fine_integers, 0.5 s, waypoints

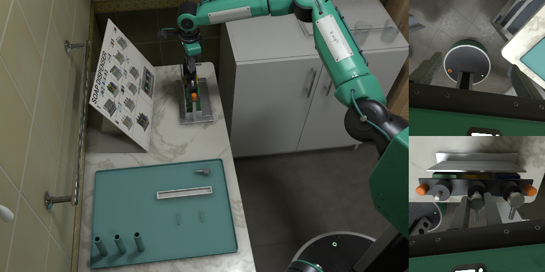R 231 -865 192, 0 -1 -100, -28 -96 1, 24. L 578 -17 360, 0 0 -100, 0 -100 0, 110. Base. Camera 793 47 1175, -34 -50 -79, -83 56 0
23128,-86507,19244,31043,-4423,-21,2428,57814,-1676,36046,-31399,-19,23,11000,0,0,0

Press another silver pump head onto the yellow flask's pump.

23191,-86451,17925,31069,-4415,-54,1437,57843,-1717,36025,-31405,-20,10,11000,0,4,0
